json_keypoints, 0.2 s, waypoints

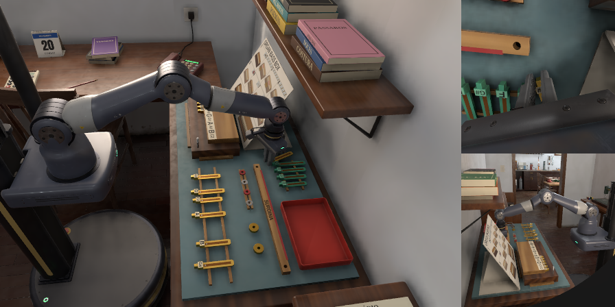R 722 12 28, -1 -1 -100, -39 92 0, 12. Base. Camera 444 -788 830, 12 72 -68, 99 -13 4
{"arm": {"points": [723.2, 13.3, 147.6, 728.7, -2.3, 27.7, 716.1, 27.2, 27.5]}, "base": [0.0, 0.0, 0.000]}

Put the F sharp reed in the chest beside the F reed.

{"arm": {"points": [723.6, 13.6, 148.2, 729.4, -2.0, 28.3, 716.7, 27.5, 28.2]}, "base": [0.0, 0.2, 0.000]}
